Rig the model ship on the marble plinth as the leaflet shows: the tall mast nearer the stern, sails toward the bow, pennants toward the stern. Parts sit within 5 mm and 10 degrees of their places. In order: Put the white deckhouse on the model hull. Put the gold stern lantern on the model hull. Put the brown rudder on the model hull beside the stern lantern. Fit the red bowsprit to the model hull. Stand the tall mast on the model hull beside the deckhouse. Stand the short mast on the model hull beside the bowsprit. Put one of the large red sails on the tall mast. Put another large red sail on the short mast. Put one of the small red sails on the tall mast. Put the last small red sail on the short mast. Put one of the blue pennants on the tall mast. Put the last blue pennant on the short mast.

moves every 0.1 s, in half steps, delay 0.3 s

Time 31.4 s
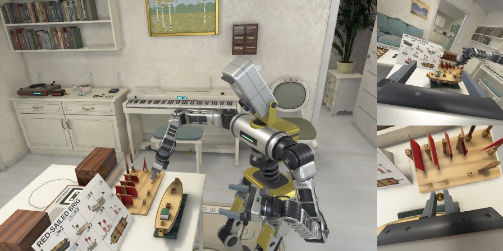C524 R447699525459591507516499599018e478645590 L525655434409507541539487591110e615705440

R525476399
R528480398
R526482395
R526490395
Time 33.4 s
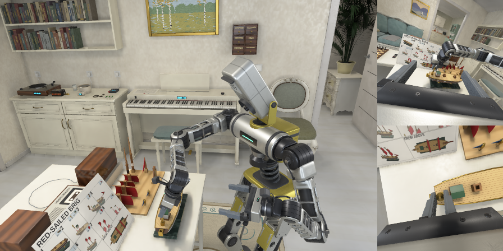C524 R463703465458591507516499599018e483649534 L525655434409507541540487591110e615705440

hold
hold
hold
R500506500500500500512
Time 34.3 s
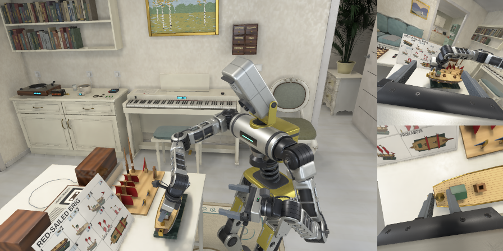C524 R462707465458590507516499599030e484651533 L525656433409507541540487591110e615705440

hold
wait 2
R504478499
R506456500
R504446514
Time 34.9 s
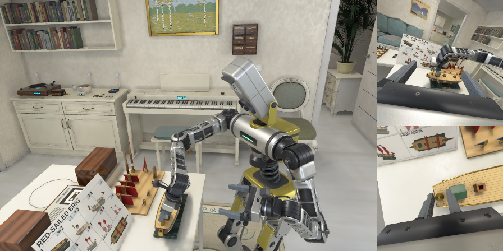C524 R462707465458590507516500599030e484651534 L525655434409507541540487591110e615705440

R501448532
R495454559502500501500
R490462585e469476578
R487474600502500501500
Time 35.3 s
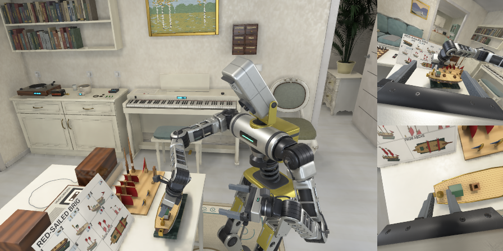C524 R463699466458590507516500599030e482648535 L525655433409507541540487591110e615705440

R486486604502500501508
R486496606
R486504606504500499500
R486510606
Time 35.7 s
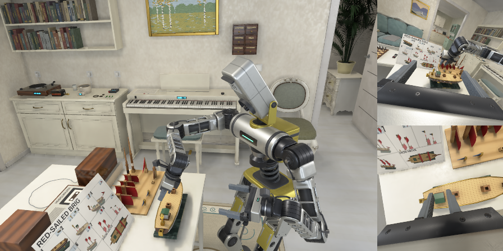C524 R461690486457590508516499599032e475643556 L525655434409507541540487591110e615705440

R486514606
R484514606502502501500
R484514604
R484516604502500501500
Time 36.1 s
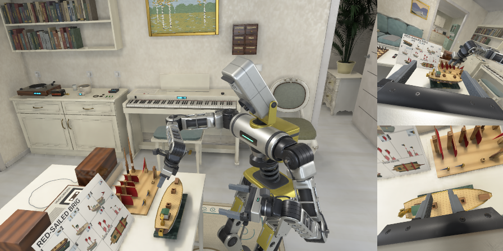C524 R458691506457590509515498599038e474643573 L525655433409507541540487591110e615705440

R484518604
R482516603502500501500
R482518603
R482518603
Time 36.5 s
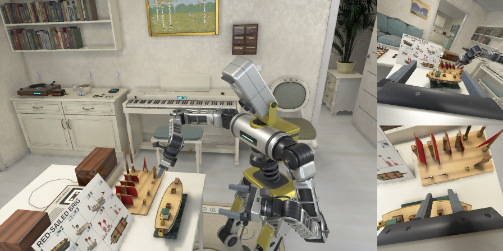C524 R454694532456589510516497599038e483644602 L525655433409507541540487591110e615705440

R480520603
R479524600
R480530598
R476536591
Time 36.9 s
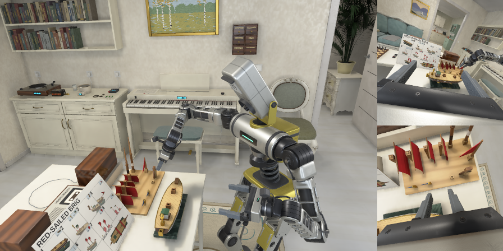C524 R450698552456589510516496599038e492643616 L525655434409507541540487591110e615705440

R475542578
R479542550
R484536525
R491520510502500501500
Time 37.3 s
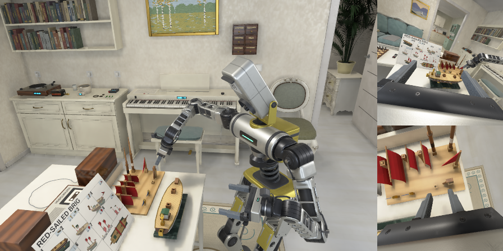C524 R445706575456589510516496599038e507640630 L525655434409507541540487591110e615705440

hold
hold
hold
R501500498
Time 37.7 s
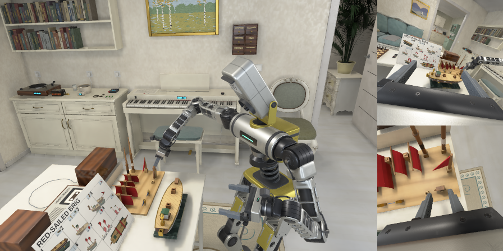C524 R442712581456589511516496599038e507640630 L525655433409507541540487591110e615705440

hold
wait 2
R493514502496500501500
R484528506493500502500
R481534507494502500500
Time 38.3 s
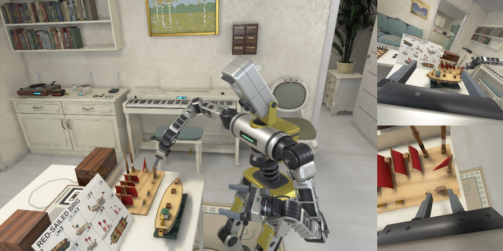C524 R442712580456589511516495599038e507640630 L525655434409507541540487591110e615705440

R484534506
R485528502498500501500
R489522501
R493512502
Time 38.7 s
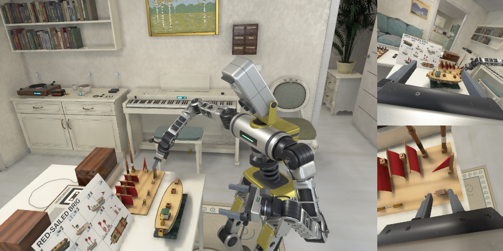C524 R439718582456589508517499599038e506641629 L525655434409507541540487591110e615705440

hold
hold
R500500500500500500462
hold
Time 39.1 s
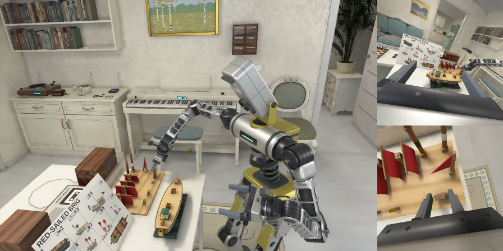C524 R437722582455589507516500599038e505643628 L525655434409507541540487591110e615705440

hold
hold
hold
hold
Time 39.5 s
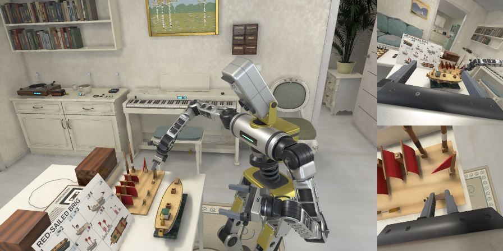C524 R437722582455589507516500599023e505643628 L525655434409507541540487591110e615705440

R500482500
R501464498
R500452492
R497450480
R499452462
R501456440
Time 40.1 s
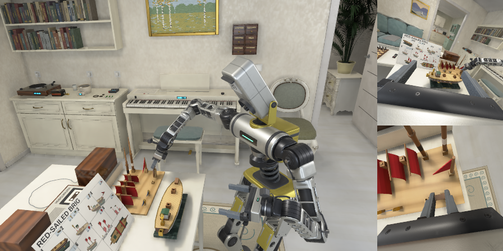C524 R437715581455589507516500599023e506641629 L525655434409507541540487591110e615705440

R503462418e454502466
R506468402
R507474396
R511482393
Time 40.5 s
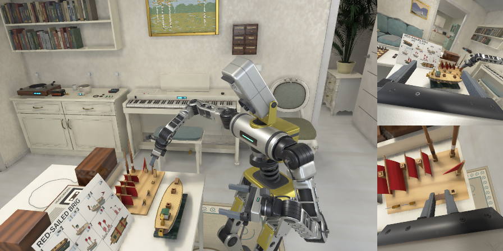C524 R437706571455589507516501599023e503641627 L525655434409507541540487591110e615705440

R509482392
R509484392e444504415
R509486392e449502410
R511486393e456500408
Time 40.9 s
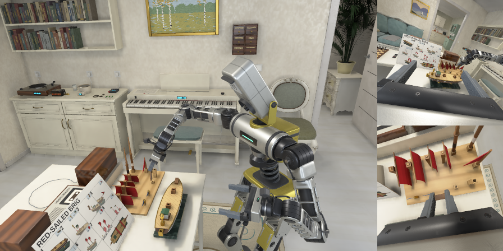C524 R439700545455589507516500599023e487644609 L525655434409507541539487591110e615705440

R511488393
R511490393500498500500
R513492391
R515494392
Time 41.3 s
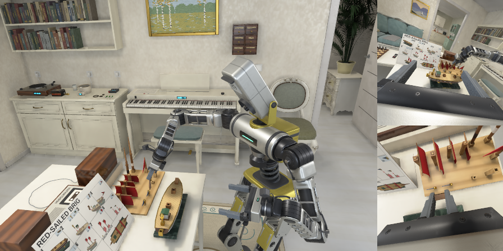C524 R441697522455589507516500599023e477644589 L525655434409507541539487591110e615705440

R515494392
R515494392
R517494392
R519494393
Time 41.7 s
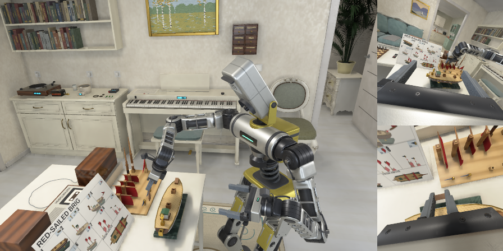C524 R444696501456589507516500599023e474645572 L525655434409507541539487591110e615705440

R519494393
R521498394
R526508397
R529522406
